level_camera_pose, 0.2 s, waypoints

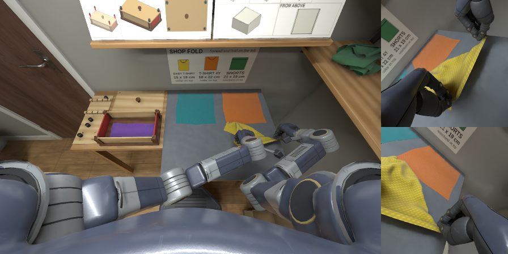R 457 663 315, 0 100 0, -5 0 100, 0, tips 15 45 121, 21 50 126, 4 48 126, -12 47 122, -28 49 109. L 275 666 279, 0 100 1, -33 1 -95, 0, tips 15 -39 125, 22 -49 125, 8 -50 126, -12 -47 122, -28 -49 109. Base. Head 0 60. Camera 724, 0 87 50, 100 0 0
R614666329500600500495500600000t500500500i500500500m500500500r500500500l500500500 L569667320500600501467501405000t500500500i500500500m500500500r500500500l500500500 B500500500 E500500

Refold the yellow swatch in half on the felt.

R614664328500600500492500600000t505525486i498479489m501490494r500501500 L568665320500600501468501405000t505462480i496521489m496512493r500499500l500499500
